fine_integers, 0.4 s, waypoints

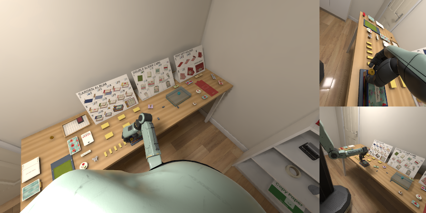R 287 420 58, -1 2 -100, -67 74 2, 28, tips 20 33 148, 31 80 150, 8 80 150, -13 48 79. Base. Head 33 52. Camera 93 41 928, 52 34 -79, 54 -84 0
28664,41995,5805,-11292,29290,345,2788,1951,3259,14846,3087,7962,14999,822,7953,14980,-1330,4842,7933,0,0,0,5763,9065

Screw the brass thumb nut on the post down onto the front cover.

28720,42026,5861,-19953,24423,195,2816,1957,3270,14846,3090,7997,15003,820,7959,14976,-1332,4841,7943,8,-1,-1,5760,9066
